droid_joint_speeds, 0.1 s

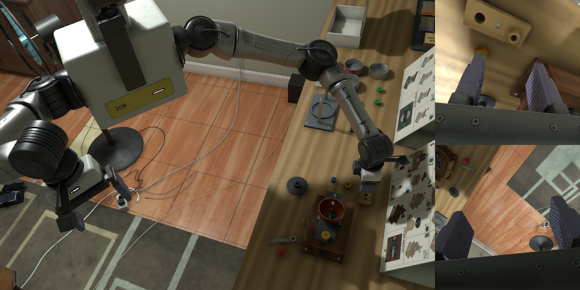R joints 110 40 -78 97 -75 98 60, 521 -168 587, 18 19 -96, 4 -98 -18, 94. L joints 50 61 -66 70 76 -73 -116, 519 541 110, 0 1 -100, 84 -54 0, 53. Torso joints 431. Camera 981 -41 1202, -60 17 -78, 42 90 -14

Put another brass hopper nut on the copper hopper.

[0.00, 0.00, 0.00, 0.00, 0.00, 0.00, 0.00, 0.00, -0.40, 0.15, -0.02, 0.34, -0.09, 0.34, 0.89, 0.44, 0.000]
